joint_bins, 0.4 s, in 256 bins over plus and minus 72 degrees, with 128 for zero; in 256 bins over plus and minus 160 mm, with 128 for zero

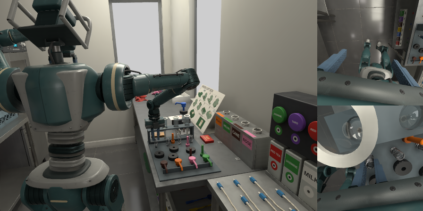R joints 91 58 -124 107 79 -58 37, 400 -298 72, 1 -1 -100, 26 -97 1, 20. L joints 142 41 -102 112 134 -97 70, 322 144 487, 0 0 -100, 0 -100 0, 110. Torso joints 475. Base. Camera -707 -430 595, 96 9 -28, 8 -100 -5

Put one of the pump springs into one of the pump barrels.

147 132 134 134 143 109 123 41 128 128 128 128 128 128 128 255 128 128 128 128
